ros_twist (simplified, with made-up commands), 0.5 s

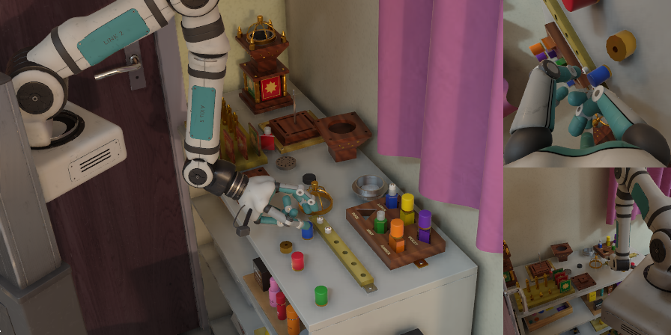R 423 -342 48, 50 -69 -53, 67 69 -26, 33, tips 0 -29 146, -22 7 87, -9 -14 111, -16 23 146, -39 -13 146. Base. Camera -594 -1286 1115, 57 61 -55, 69 -72 -8

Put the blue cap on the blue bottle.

twist: {linear: {x: -0.001, y: -0.002, z: -0.048}, angular: {x: 0.00, y: 0.00, z: 0.00}}
gripper: {position: 0.035}
thumb: {thumb_x: 0.000, thumb_y: 0.000, thumb_z: 0.000}
index: {index_x: 0.000, index_y: 0.000, index_z: 0.000}
middle: {middle_x: 0.000, middle_y: 0.000, middle_z: 0.000}
ring: {ring_x: 0.000, ring_y: 0.000, ring_z: 0.000}
little: {little_x: 0.000, little_y: 0.000, little_z: 0.000}
cmd_vel: {linear: {x: 0.000, y: 0.000}, angular: {z: 0.000}}
